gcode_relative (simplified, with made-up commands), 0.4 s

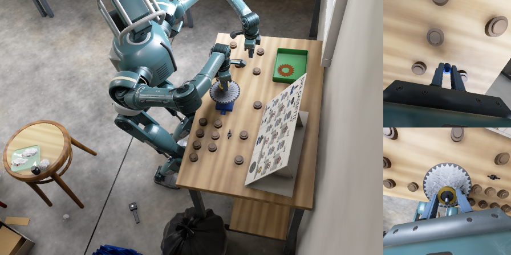R 376 1 136, 0 0 -100, 45 -89 0, 42. L 443 279 50, 1 -1 -100, -3 100 -1, 18. Base. Camera 691 -1012 1462, -25 48 -84, 95 27 -13

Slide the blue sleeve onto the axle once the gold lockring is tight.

T1 G91 G1 X0.0 Y0.0 Z0.0 A0.0 B0.0 C-16.6 S33.1
T2 G91 G1 X0.0 Y0.0 Z0.0 A0.0 B0.0 C0.0 S8.0
